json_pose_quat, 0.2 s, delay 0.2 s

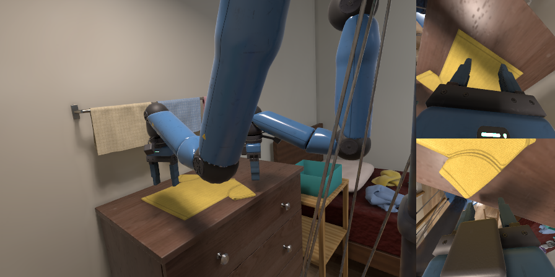R 382 -166 254, 0 -1 -100, 54 -84 0, 55. L 535 129 294, 0 0 -100, 92 40 0, 61. Base. Camera -107 534 558, 71 -68 -18, -70 -70 -10
{"right": {"position": [0.382, -0.166, 0.254], "rotation": [0.003, 0.959, 0.283, -0.001], "gripper": 0.055}, "left": {"position": [0.535, 0.129, 0.294], "rotation": [0.001, 0.548, 0.836, 0.001], "gripper": 0.061}, "base": [0.000, 0.000, 0.000]}

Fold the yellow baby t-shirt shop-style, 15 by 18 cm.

{"right": {"position": [0.383, -0.146, 0.253], "rotation": [0.001, 0.940, 0.342, -0.002], "gripper": 0.048}, "left": {"position": [0.513, 0.130, 0.281], "rotation": [0.000, 0.660, 0.751, -0.003], "gripper": 0.054}}
